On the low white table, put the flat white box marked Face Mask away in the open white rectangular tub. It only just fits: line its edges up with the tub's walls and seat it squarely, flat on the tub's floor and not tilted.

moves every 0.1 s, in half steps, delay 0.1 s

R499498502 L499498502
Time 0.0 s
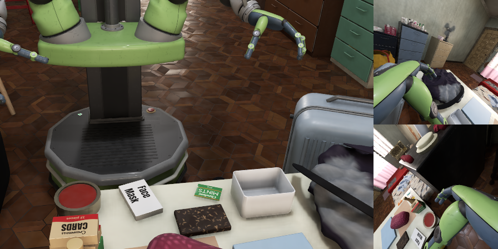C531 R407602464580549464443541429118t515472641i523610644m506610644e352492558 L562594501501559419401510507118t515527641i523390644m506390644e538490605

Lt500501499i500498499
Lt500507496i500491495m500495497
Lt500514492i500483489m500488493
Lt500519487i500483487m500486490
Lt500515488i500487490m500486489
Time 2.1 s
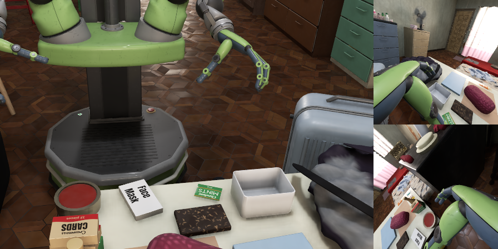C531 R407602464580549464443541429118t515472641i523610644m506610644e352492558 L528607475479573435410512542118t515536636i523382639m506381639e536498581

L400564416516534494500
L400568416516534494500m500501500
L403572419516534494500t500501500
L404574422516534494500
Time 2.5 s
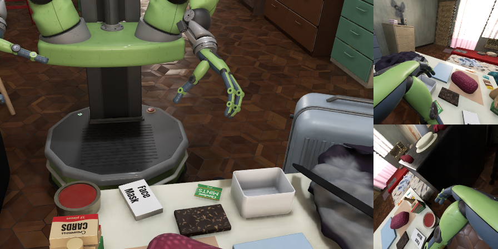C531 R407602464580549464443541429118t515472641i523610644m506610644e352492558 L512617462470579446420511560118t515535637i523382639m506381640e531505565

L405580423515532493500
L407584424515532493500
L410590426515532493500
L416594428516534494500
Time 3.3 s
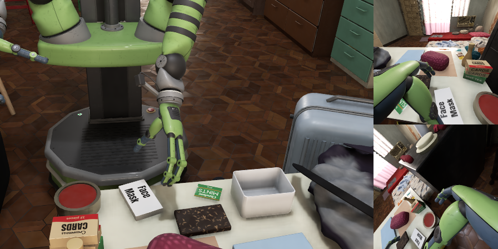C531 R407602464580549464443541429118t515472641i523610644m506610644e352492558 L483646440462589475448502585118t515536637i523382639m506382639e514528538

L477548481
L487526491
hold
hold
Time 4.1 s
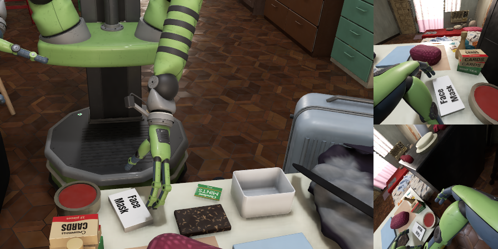C531 R407602464580549464443541429118t515472641i523610644m506610644e352492558 L478656436461590480453500588118t515536637i523382639m506382639e509537532

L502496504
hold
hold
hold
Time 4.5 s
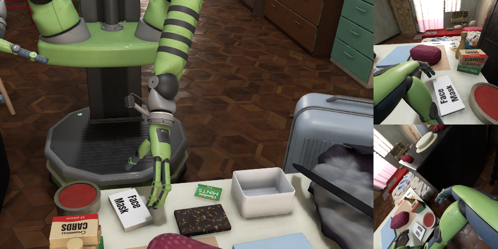C531 R407602464580549464443541429118t515472641i523610644m506610644e352492558 L478656436461590480453500588118t515536637i523382639m506382639e509537532

L498498499
L492498487
L482500470499502502500
L474510454
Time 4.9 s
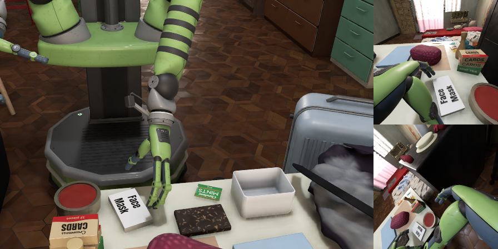C531 R407602464580549464443541429118t515472641i523610644m506610644e352492558 L478656436461590480453500588118t515536637i523382639m506382639e509537532

L469522446
L477534457
L486540475
L495536489
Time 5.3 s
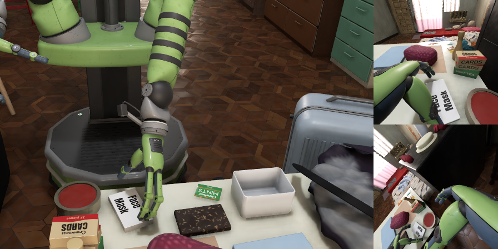C531 R407602464580549464443541429118t515472641i523610644m506610644e352492558 L473659428461590480454500589118t515536637i523382639m506382639e501543529

L500528497
L500516500
hold
hold
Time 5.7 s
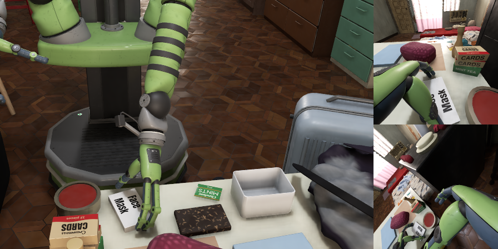C531 R407602464580549464443541429118t515472641i523610644m506610644e352492558 L473665427461590480454500589118t515536637i523382639m506382639e501548527

Lt500499501i500502502m500503502
Lt500493504i500507505m500509505
Lt500491505i500511505m500512504
Lt500490504i500513503m500512502
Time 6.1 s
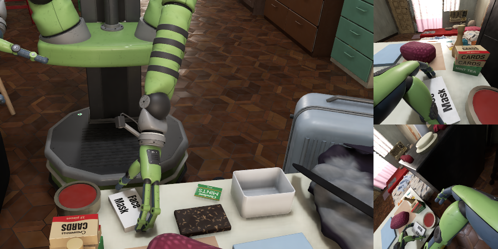C531 R407602464580549464443541429118t515472641i523610644m506610644e352492558 L473665427461590480454500589118t515534638i523384641m506385642e501549527

Lt500488503i500512501m500511500
Lt500492502i500506500m499500500
Lt500497501i500499500m500500501
Lt500495502i500502501m500501500
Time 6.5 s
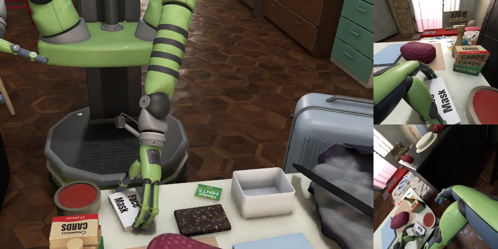C531 R407602464580549464443541429118t515472641i523610644m506610644e352492558 L473665427461590480454500589115t515526641i523395644m506395643e501549527

Lt500494503i499506502m500505501
Lm500505500
Lt500490504i499510501m500508500
L499500502i500509500
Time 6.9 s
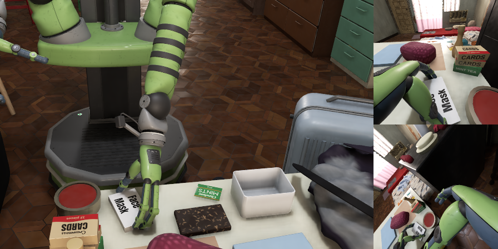C531 R407602464580549464443541429118t515472641i523610644m506610644e352492558 L473665427461590480454500589116t515525642i523394644m506394644e501549527

hold
hold
hold
L500482503
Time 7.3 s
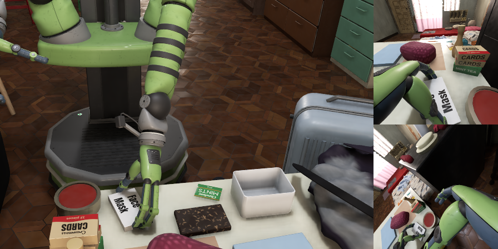C531 R407602464580549464443541429118t515472641i523610644m506610644e352492558 L473665427461590480454500589115t515526642i523396644m506396644e501549527

L505462503498500499500
L517436504498496496500
L530418506497490493500e480432525
L543412511494480488500e459424530
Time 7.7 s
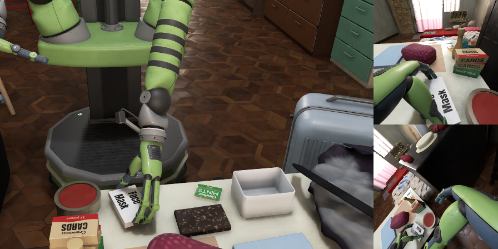C531 R407602464580549464443541429118t515472641i523610644m506610644e352492558 L474661427461590479454500589114t515526642i523396644m506396644e500545528

L558416515493470483500e440424533
L570424518491462479500e425432533
L579432520489458477500e424446531
L588440521487456476500e433460526
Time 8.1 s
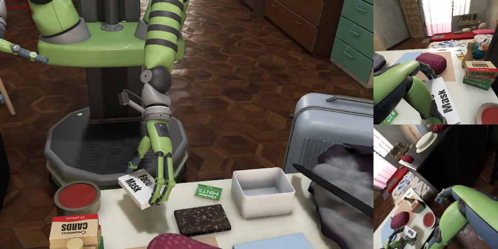C531 R407602464580549464443541429118t515472641i523610644m506610644e352492558 L482648428471591472442507581114t515526642i523396644m506396644e493533533

L593450522489456475500e442474520
L595458521489456475500
L595466521489456475500
L598472521489456475500
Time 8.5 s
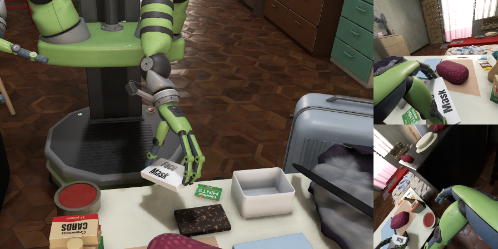C531 R407602464580549464443541429118t515472641i523610644m506610644e352492558 L497639430491592461426521565114t515526642i523396644m506396644e484527537

L598476521489456475500
L598480521490456476500
L599484519490456476500
L599488519489456475500
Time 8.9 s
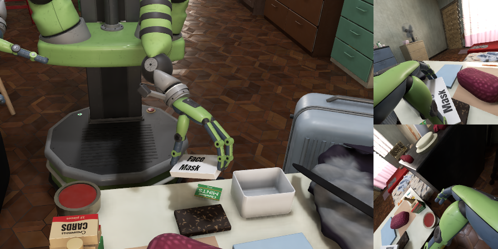C531 R407602464580549464443541429118t515472641i523610644m506610644e352492558 L514635433513589456417534544114t515526642i523396644m506396644e481528537

L600492518489456475500
L600496518489456475500t501490503
L602498516487456476500
L600502518489456477500
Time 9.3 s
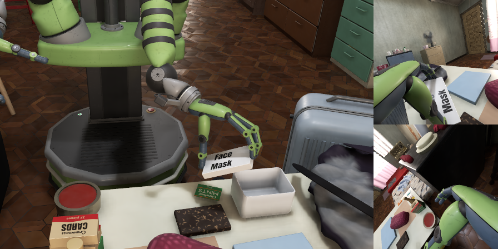C531 R407602464580549464443541429118t515472641i523610644m506610644e352492558 L531633435536583456415548520114t515526642i523396644m506396644e480534534

L599506516489458477500e512576467
L593506515491460479500
L581508511492466480500
L566508510493474485500
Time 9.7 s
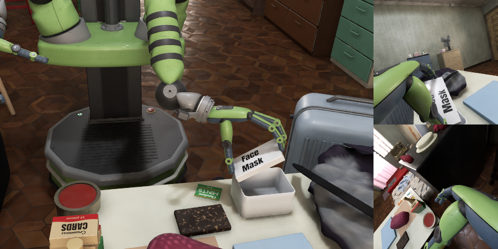C531 R407602464580549464443541429118t515472641i523610644m506610644e352492558 L548634438555574462419559497114t515526641i523396644m506396644e482544529

L552508510495484489500
L534506507
hold
L508500503
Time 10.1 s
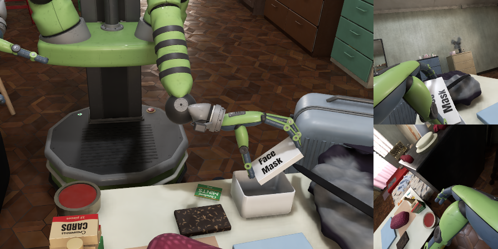C531 R407602464580549464443541429118t515472641i523610644m506610644e352492558 L558635439564569467424564486114t516526641i523396644m506396644e485552526

hold
hold
hold
L500514500500498500500
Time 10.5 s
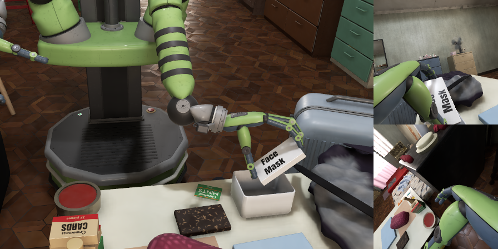C531 R407602464580549464443541429118t515472641i523610644m506610644e352492558 L559635439565569467425564486114t516526641i523396644m506396644e486553526

L500530500502496501500
L500552500
L500562500
L500568503
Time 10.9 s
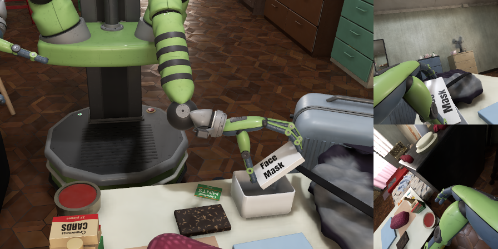C531 R407602464580549464443541429118t515472641i523610644m506610644e352492558 L559639439565569469425564485114t516526641i523396644m506396644e486556525

L502564501
L499556502
L500544500
L500532503
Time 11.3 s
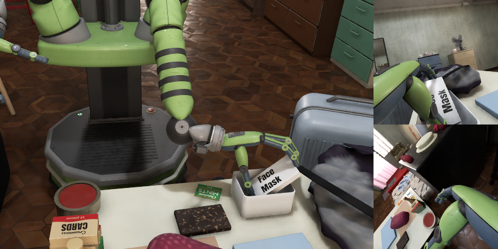C531 R407602464580549464443541429118t515472641i523610644m506610644e352492558 L559650439565569469425564485114t516526641i523396644m506396644e487565523

L499520502t500493503i499505501m499504501e497524498
L500512503t500498501i500502500m500501500e493516500
Lt501500500i500499500m500499500e496510499
Lt501500500i500498500m500498500
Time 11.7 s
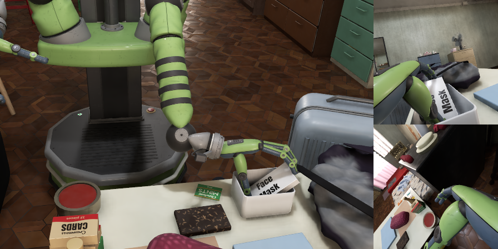C531 R407602464580549464443541429118t515472641i523610644m506610644e352492558 L559654439565569469425564485116t515527641i523396644m506396644e487569523

Lt500501500i500498500m500498500
Lt500501499i500498500m500498500
L500498500500500503500t499503499i500496500m500496500
L498494499499500509500t499503499i500497500m500497500
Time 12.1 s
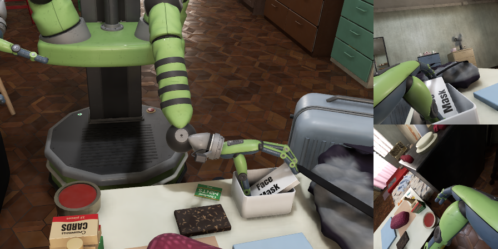C531 R407602464580549464443541429118t515472641i523610644m506610644e352492558 L559654439565570469424564485118t516528641i523394644m506393644e487569523

L497488500497500518500t499502500i500501500m501500500
L500482500495500528500t500499500i500501500m500502500
L502476501493500534500t500497501i500503500
L503474500492500539500t500495502i500501500m499500500
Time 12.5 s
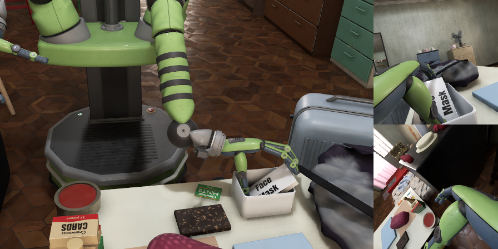C531 R407602464580549464443541429118t515472641i523610644m506610644e352492558 L558654439559574468420558485118t516528641i523392644m507392644e489565523

L502474501493500541500t500491504i500503501m500501500
L503474500491500543500t500496501i500503500m500502500
L500474500490500545500t500497501i500501500m500501500
L498476499489500546500t500495501i500502500m500501500
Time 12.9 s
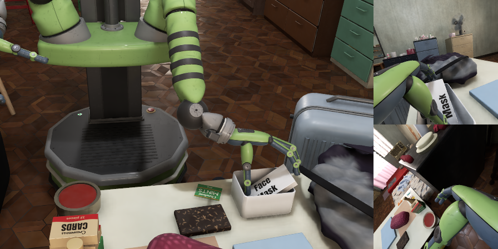C531 R407602464580549464443541429118t515472641i523610644m506610644e352492558 L558651439542584465409538483112t516521643i523395644m506393644e496552526

L497478500490500545500t499501500m500504500
L494482498493500541500t499503499i500502500
L491488499493500537500t500502499
L487494498496500527500t500501499
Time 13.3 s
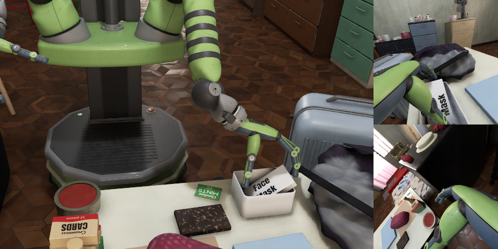C531 R407602464580549464443541429118t515472641i523610644m506610644e352492558 L556648438521590461403514481108t515521643i523397644m506397644e506542530

L484498498496500517500t500499500
L486498500
hold
hold
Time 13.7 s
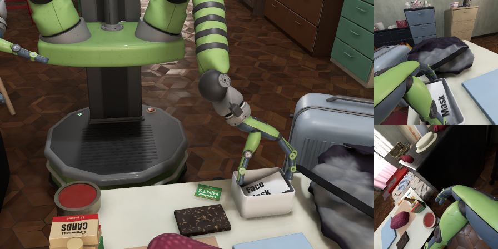C531 R407602464580549464443541429118t515472641i523610644m506610644e352492558 L553647437510591459402502481108t515521643i523398644m506397644e511540531

hold
hold
L499486502t500506498i500494500m500494500e494496501
L496472502t500507498i500493500m500493500e494486505
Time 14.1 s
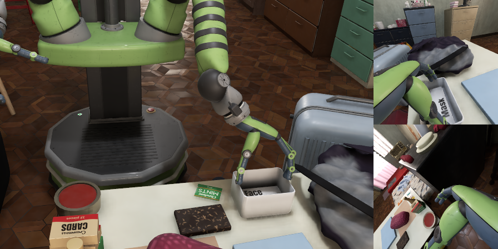C531 R407602464580549464443541429118t515472641i523610644m506610644e352492558 L553647437510590458402502481107t515520643i523398644m506397644e511539532

L490452507e492468514
L484436513e494454523
L475422524e492436531
L471412534e491426540
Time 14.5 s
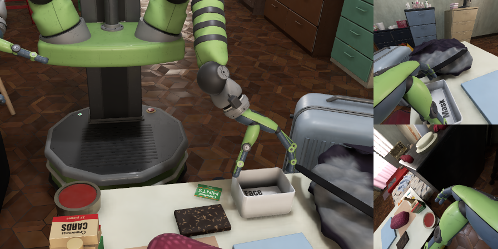C531 R407602464580549464443541429118t515472641i523610644m506610644e352492558 L551642438510590458402502481118t515527641i523391644m506391644e510535533

L469414544e490422545
L469422547e489428546
L474438543e493440541
L480454535e494456533
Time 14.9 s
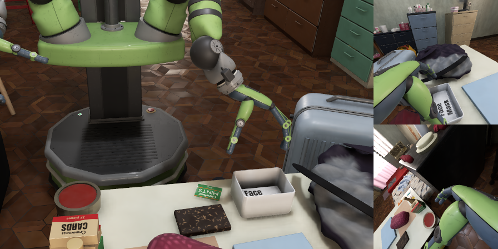C531 R407602464580549464443541429118t515472641i523610644m506610644e352492558 L547628444510590458402502481118t515527641i523391644m506391644e508523540

L488472523e498474520
Le499488509
hold
hold
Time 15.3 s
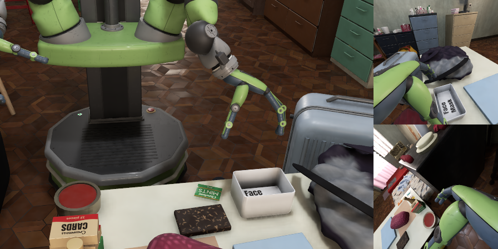C531 R407602464580549464443541429118t515472641i523610644m506610644e352492558 L544623448510590458402502481118t515527641i523391644m506391644e507517545

hold
hold
hold
hold
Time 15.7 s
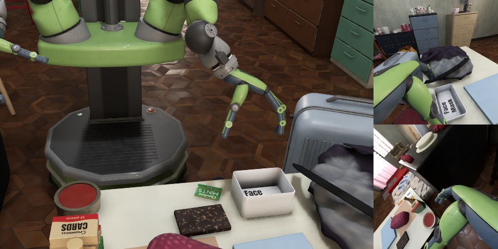C531 R407602464580549464443541429118t515472641i523610644m506610644e352492558 L544623448510590458402502481118t515527641i523391644m506391644e507517545

hold
hold
hold
hold
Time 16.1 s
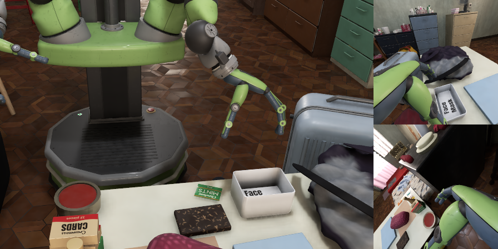C531 R407602464580549464443541429118t515472641i523610644m506610644e352492558 L544623448510590458402502481118t515527641i523391644m506391644e507517545

hold
hold
hold
hold
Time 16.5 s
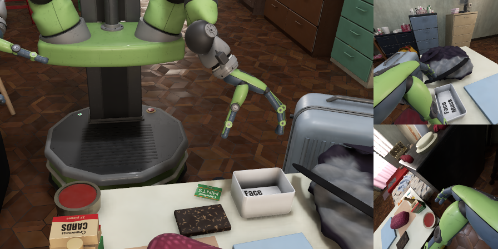C531 R407602464580549464443541429118t515472641i523610644m506610644e352492558 L544623448510590458402502481118t515527641i523391644m506391644e507517545

hold
hold
hold
hold
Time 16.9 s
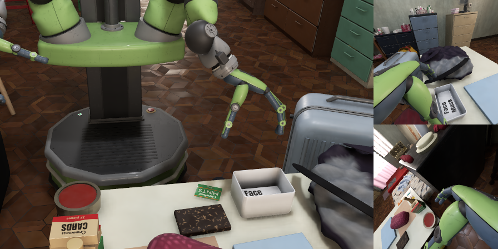C531 R407602464580549464443541429118t515472641i523610644m506610644e352492558 L544623448510590458402502481118t515527641i523391644m506391644e507517545

done
